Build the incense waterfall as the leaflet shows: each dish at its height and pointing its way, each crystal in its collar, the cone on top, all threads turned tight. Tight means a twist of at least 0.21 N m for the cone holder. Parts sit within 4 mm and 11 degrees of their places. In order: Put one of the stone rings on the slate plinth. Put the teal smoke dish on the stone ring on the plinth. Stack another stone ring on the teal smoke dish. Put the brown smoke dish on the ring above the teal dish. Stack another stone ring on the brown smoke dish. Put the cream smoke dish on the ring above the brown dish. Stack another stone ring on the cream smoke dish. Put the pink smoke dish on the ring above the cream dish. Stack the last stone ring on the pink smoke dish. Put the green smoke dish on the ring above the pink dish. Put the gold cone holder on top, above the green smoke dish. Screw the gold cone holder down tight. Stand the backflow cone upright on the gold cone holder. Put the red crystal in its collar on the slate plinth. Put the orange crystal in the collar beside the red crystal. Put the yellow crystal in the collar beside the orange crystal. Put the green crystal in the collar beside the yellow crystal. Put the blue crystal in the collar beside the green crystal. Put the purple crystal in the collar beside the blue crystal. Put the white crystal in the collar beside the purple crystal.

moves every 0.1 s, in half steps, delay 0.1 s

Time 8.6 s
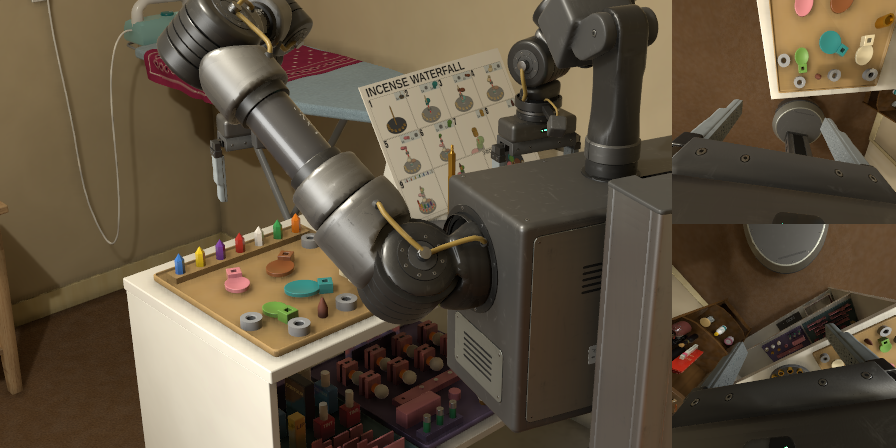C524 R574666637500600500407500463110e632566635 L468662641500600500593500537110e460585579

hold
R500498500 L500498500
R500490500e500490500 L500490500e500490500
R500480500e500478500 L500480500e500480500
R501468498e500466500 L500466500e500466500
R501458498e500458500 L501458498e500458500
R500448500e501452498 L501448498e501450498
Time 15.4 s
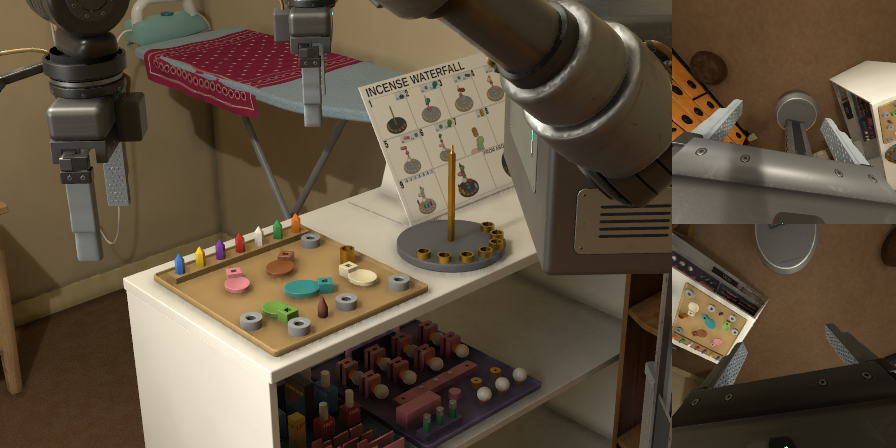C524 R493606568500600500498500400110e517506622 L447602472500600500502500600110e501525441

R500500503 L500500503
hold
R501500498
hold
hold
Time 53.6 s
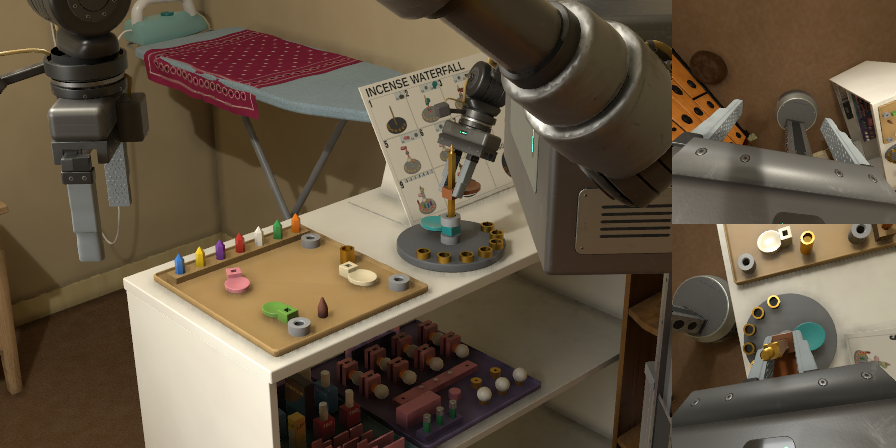C524 R550701726464589471436499577025e575589701 L447602472500600500502500600110e501525442

R500546500
R501542498499500502500
R501532498
R503520500
hold
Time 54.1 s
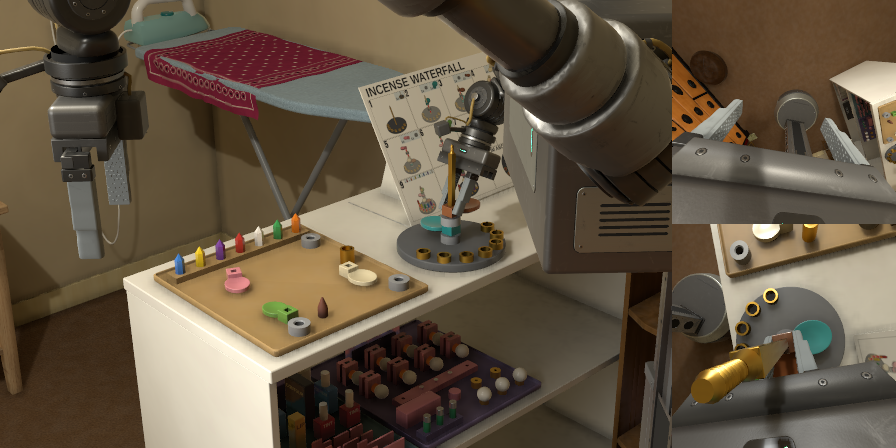C524 R550710726464588470435500576025e569606699 L447602473500600500502500600110e501525442

hold
hold
R501504498498500499515
hold
hold
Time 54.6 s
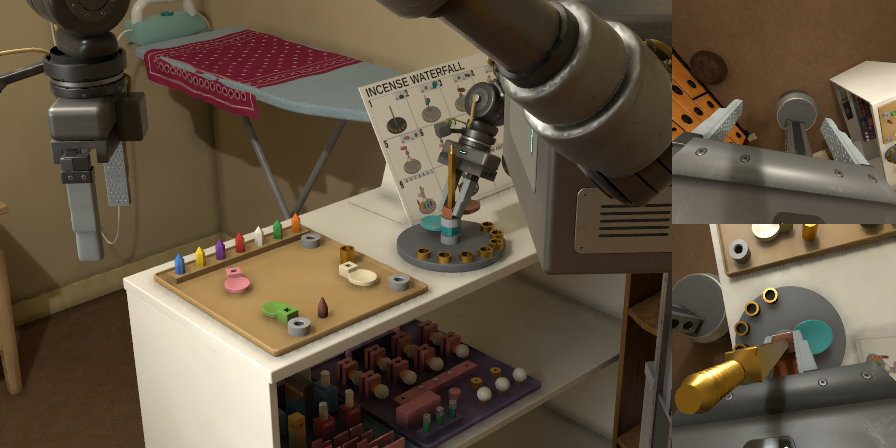C524 R551710726464588470435500576029e569608699 L447602473500600500502500600110e501525442

hold
hold
R503488505
R511470512e509466508
R514450514e512430513
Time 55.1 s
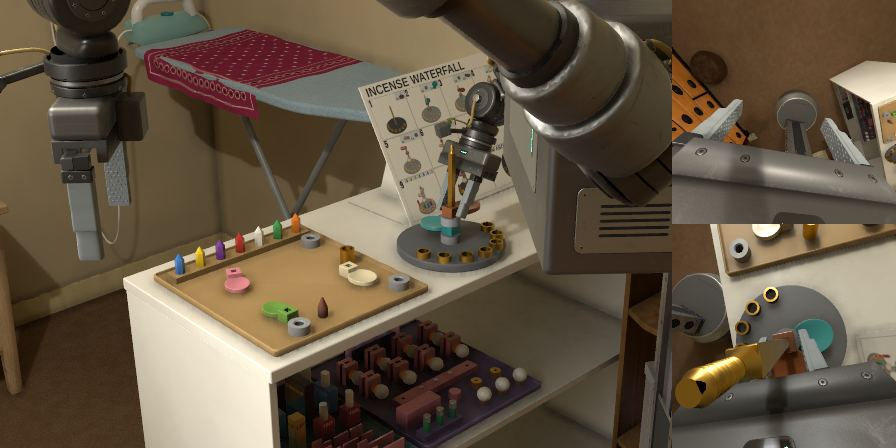C524 R551709727464588469435500576040e570608699 L447602473500600500502500600110e501525442

R511434509502500501503
R495428496502502501500
R483424480500502500500e542366507 Le501500498
R470424467497502500500e535382496
R454420458498512499500
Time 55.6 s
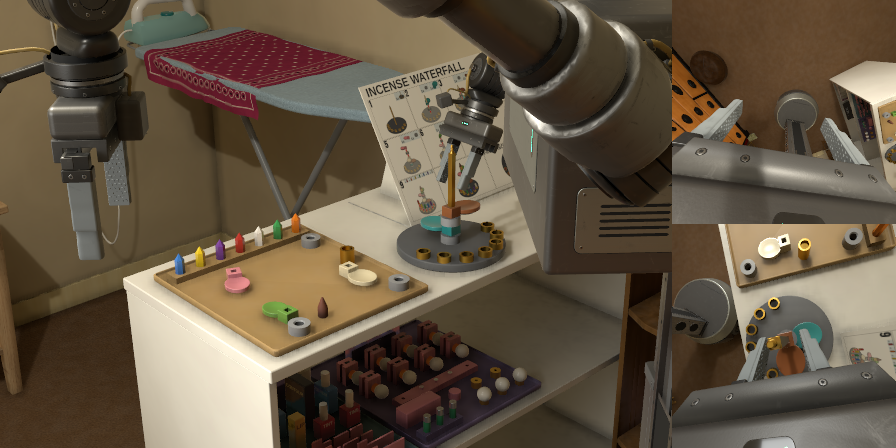C524 R550694726463588470436499577043e576585702 L447602473500600500502500600110e501525442

R433416449497526500503
R415426433497538503500
R406446423497544503500
R401476416497548503500
R397500415497550503505
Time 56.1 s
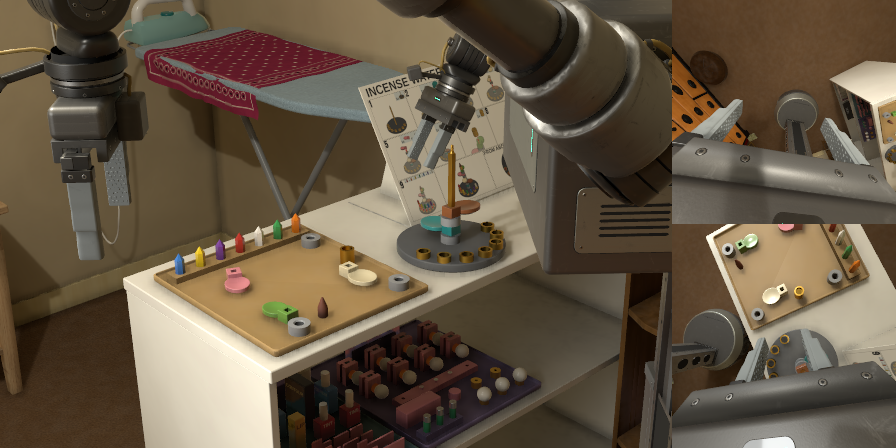C524 R533678712456587480458499591046e581562698 L447602473500600500502500600110e501525442

R399524415497552503500
R403540413498554506500
R411552414499554504500
R416558410500554506500
R420560409500554506500
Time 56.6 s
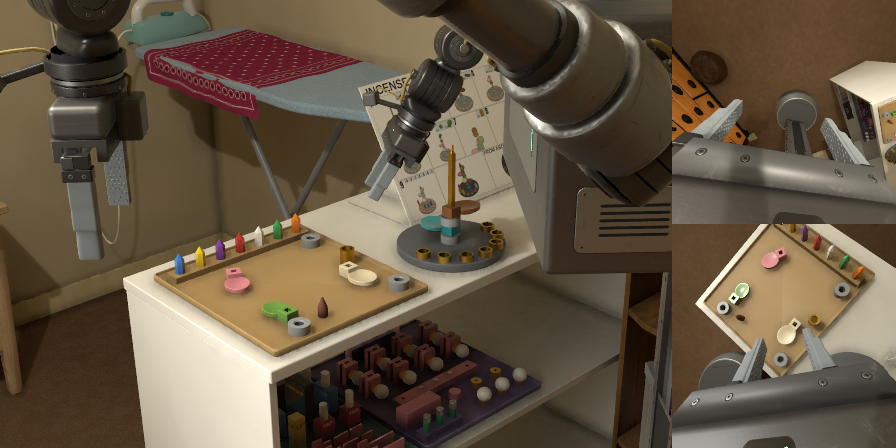C524 R510686692448586499499500600051e578569700 L447602473500600500502500600110e501525442

R426562405500554506500
R430562406502550504500
R434564405503548503500
R437562404503542503500
R438564400503538503500
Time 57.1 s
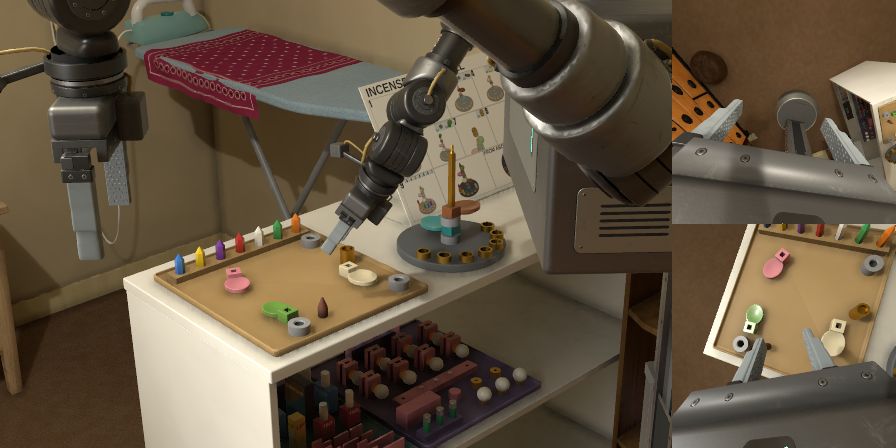C524 R494701670450584521539500592051e562598700 L447602473500600500502500600110e501525442

R441560403502526501500e400620442
R446556412e414596440
R459544434
R474532454
R487516476
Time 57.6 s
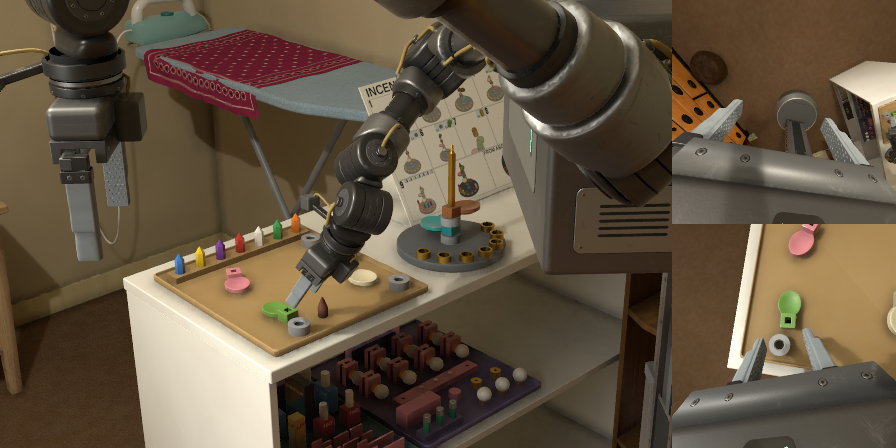C524 R481714650453583529552500585051e542624688 L447602473500600500502500600110e501525442

R495508488
hold
hold
hold
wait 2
R500514500
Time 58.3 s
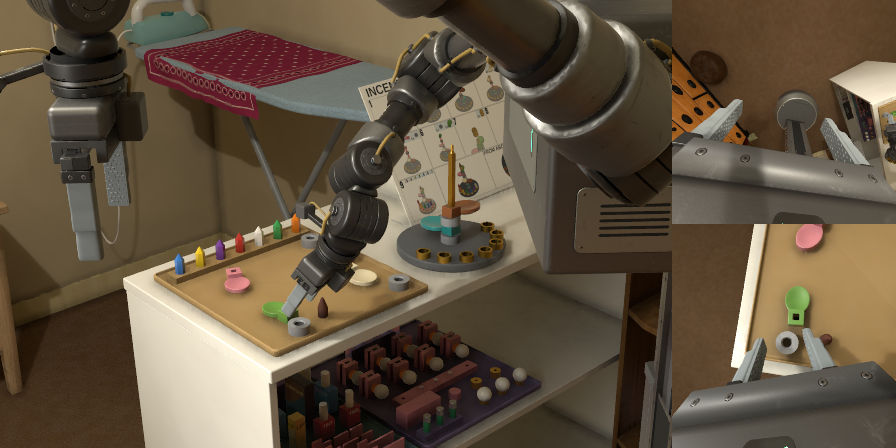C524 R480715647453583529552500585051e539628685 L447602473500600500502500600110e501525441

R500530500
R498544499502500501500
R498546499
R500538500
R500526500500500500460
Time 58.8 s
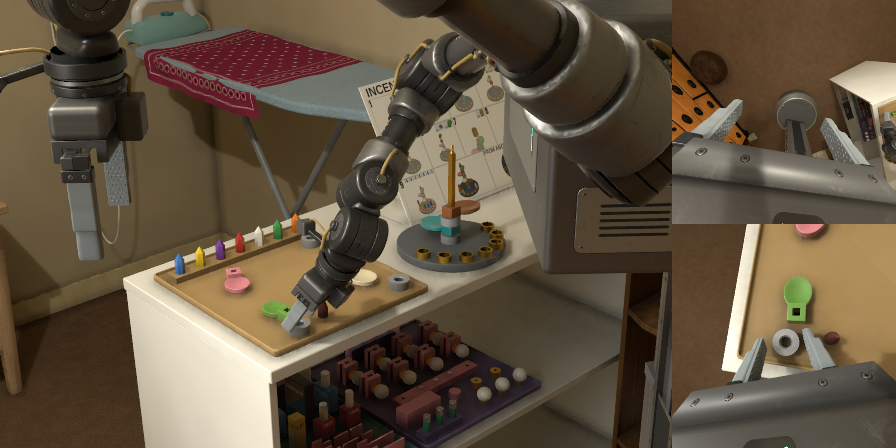C524 R480723647452583530552499585051e538630684 L447602473500600500502500600110e501525441

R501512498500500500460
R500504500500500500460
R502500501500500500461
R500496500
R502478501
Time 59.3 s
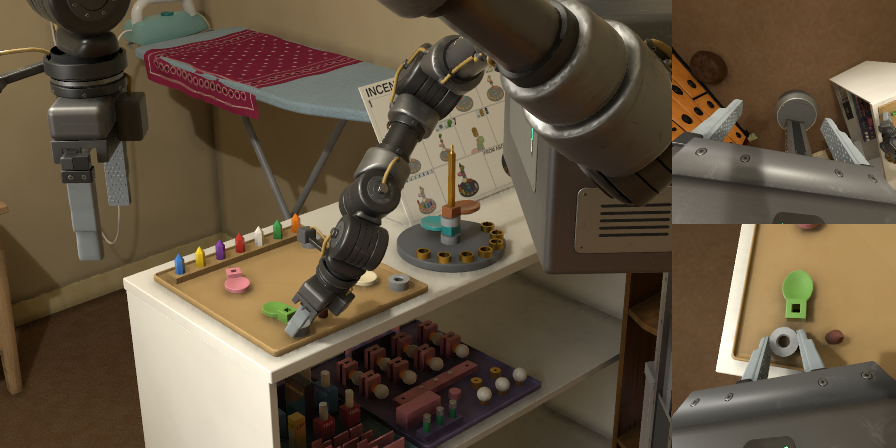C524 R480726647452583530552499585036e538632683 L447602473500600500502500600110e501525441

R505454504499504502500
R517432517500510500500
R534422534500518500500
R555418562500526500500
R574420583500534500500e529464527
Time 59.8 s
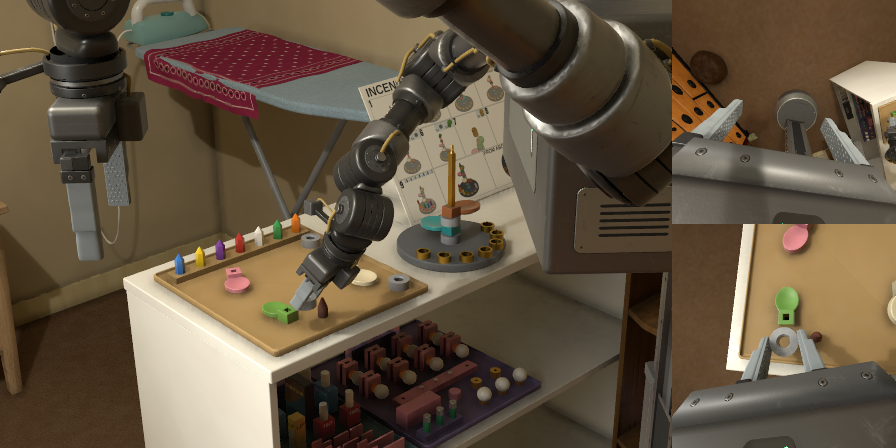C524 R484713651455583533559500581037e542628686 L447602473500600500502500600110e501525442

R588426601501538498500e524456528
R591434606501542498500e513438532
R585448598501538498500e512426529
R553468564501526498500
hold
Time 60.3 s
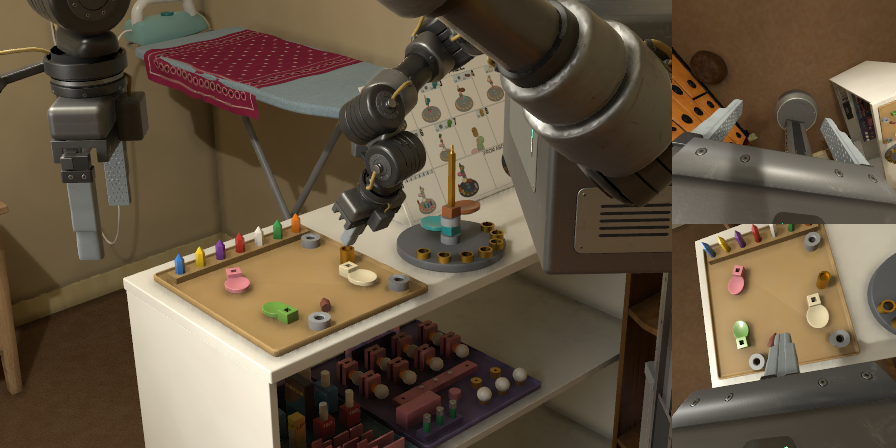C524 R503697672465583544579501561000e548615694 L447602473500600500502500600110e501525442

hold
hold
R489512485
R476528467500498500540e450534473
R458552438500496500540e411550453
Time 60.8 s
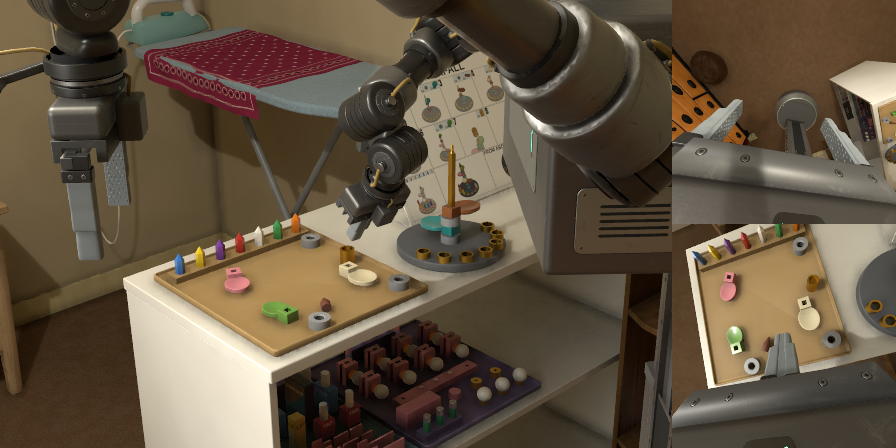C524 R503697672467583545581500559000e547613695 L447602473500600500502500600110e501525442

R444568424501494498540e386548437
R439572417501494498540e382546429
R443566425500494500535e396528428
R460548445e425514447
R474532462500498500500e446506459
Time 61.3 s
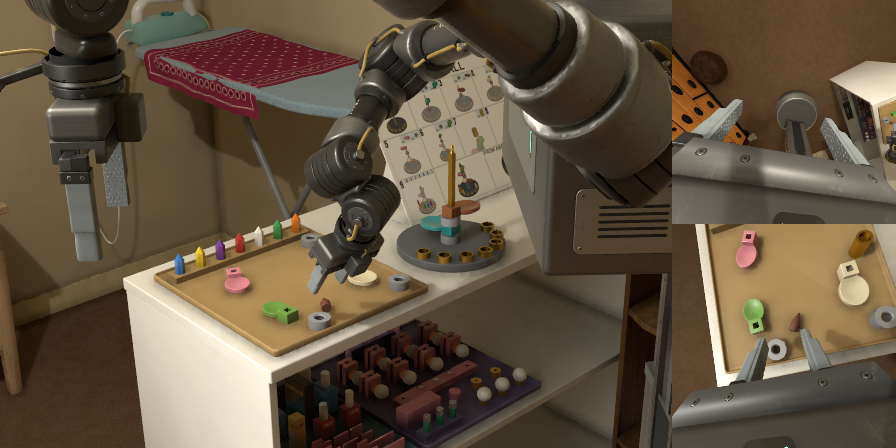C524 R491712656465583544578500562052e524623681 L447602473500600500502500600110e501525442

R490516481e471504478
R496506492e487500491
hold
hold
hold
hold
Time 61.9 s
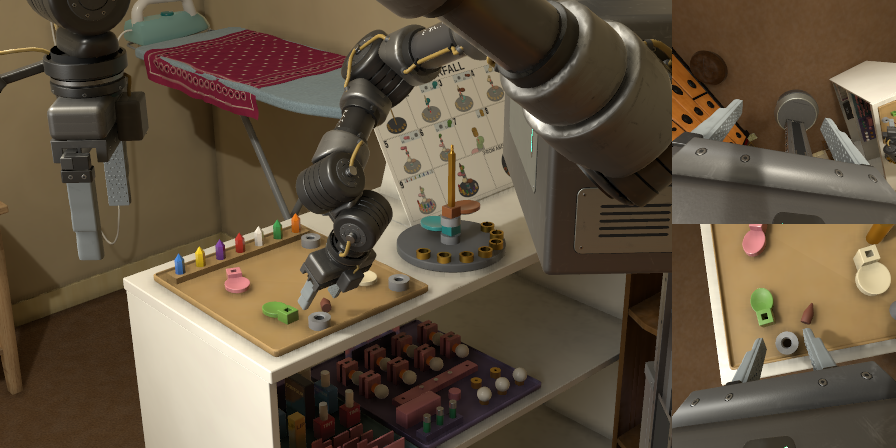C524 R488715652465583544578500563052e517624675 L447602473500600500502500600110e501525442

hold
R500514500
R498530499
R498544499
R498544499
R500538500
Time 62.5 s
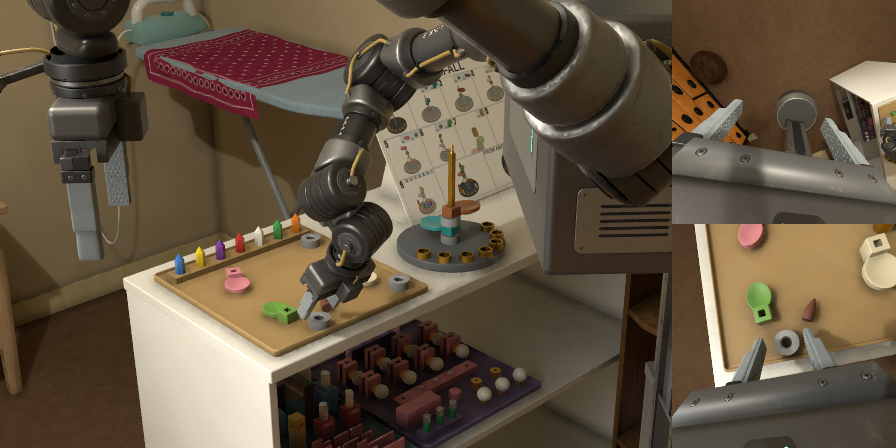C524 R488721652465583544578500563052e517625675 L447602473500600500502500600110e501525442

R501526498
R501514498
hold
hold
R500498500500500500460
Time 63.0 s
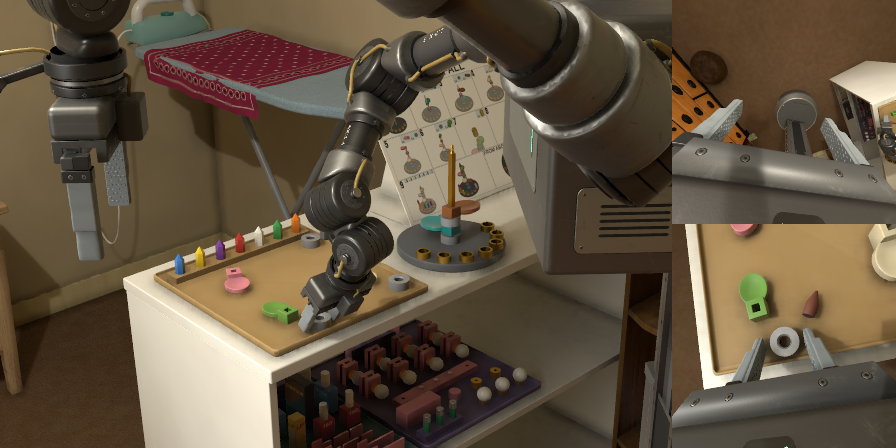C524 R488726652465583544578500563052e518627674 L447602473500600500502500600110e501525442

R500500500500500500460
R500500500500500500460
R500500500500500500463
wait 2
R502482501
R508462506500502500500
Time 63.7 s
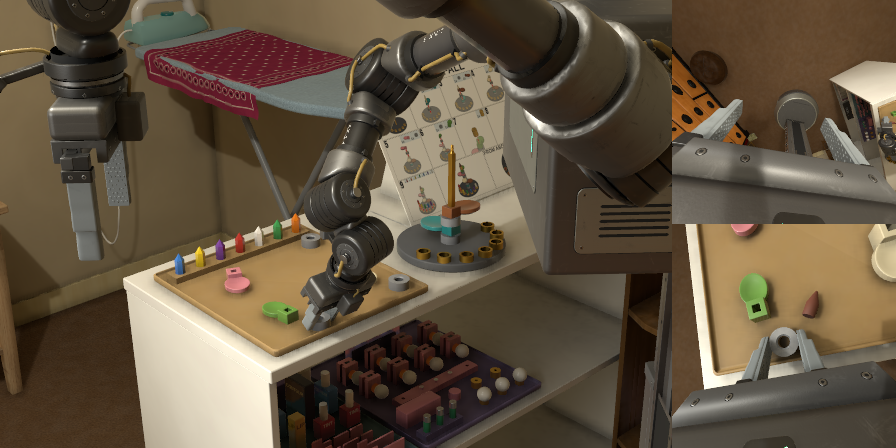C524 R488726652465583544578500563036e518627674 L447602473500600500502500600110e501525442

R522448524500506500500
R538446545500512500500
R557442569500518500500e536458547
R571436584500522500500e534436553
R579432593500526500500e530416551
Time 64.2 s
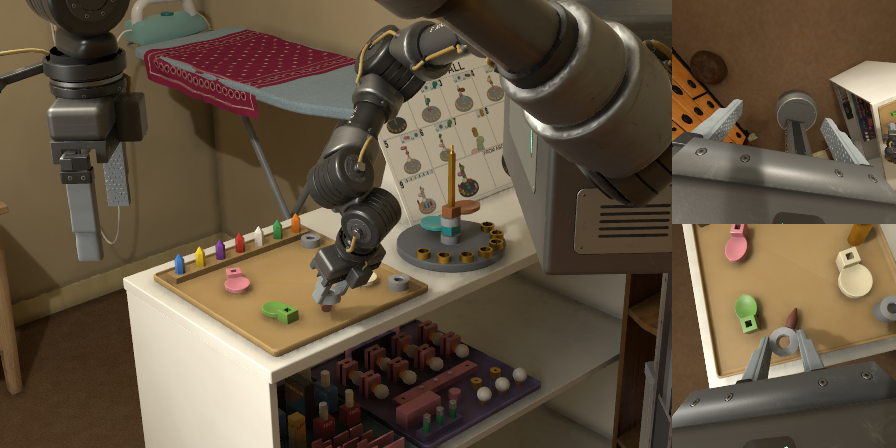C524 R494715659468583545582500558036e523622681 L447602473500600500502500600110e501525442

R582432595501528498500e540412552
R583432597501530498500e568418555
R583432597501530498500e600424558
R583432597500530500500
R583434597500530500500
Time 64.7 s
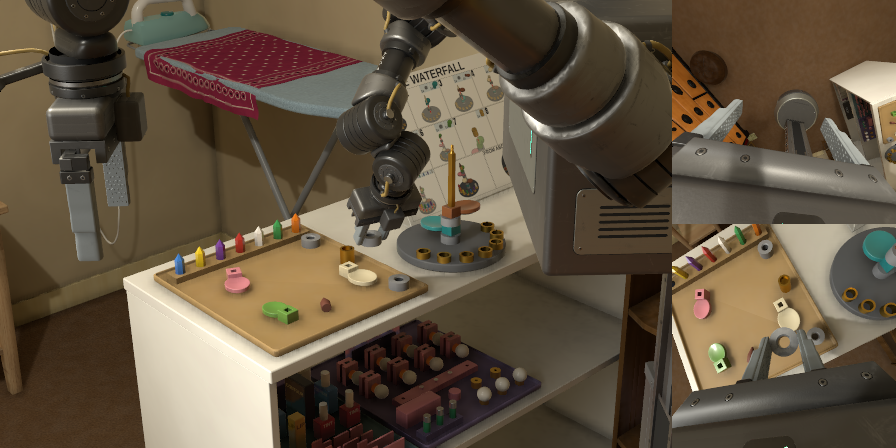C524 R513698681479583551592500538036e537603694 L447602473500600500502500600110e501525442

R584434595502530501500
R584434595502530501500
R583434594500528500500
R582436595500526500500
R575442587500520500500
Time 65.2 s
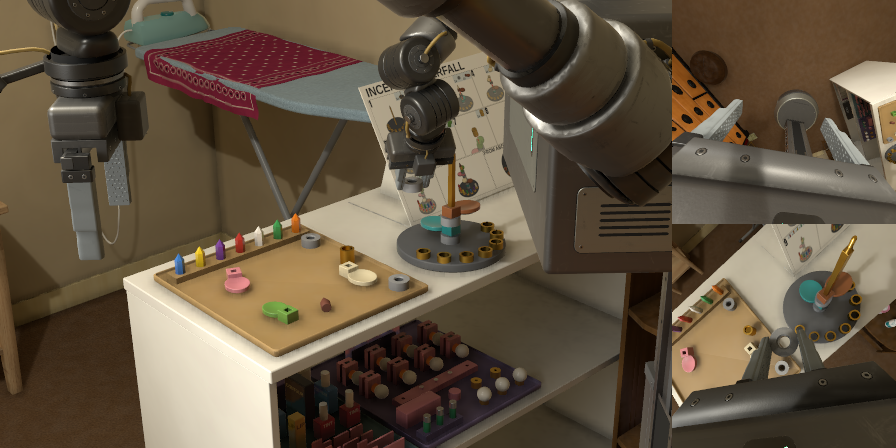C524 R533683704492583555599500515036e571587702 L447602473500600500502500600110e501525441

R567448575502516501500
R547462556502510501500e584482482
R531474537e554490488
R516488519501502498500e526496491
R506494508
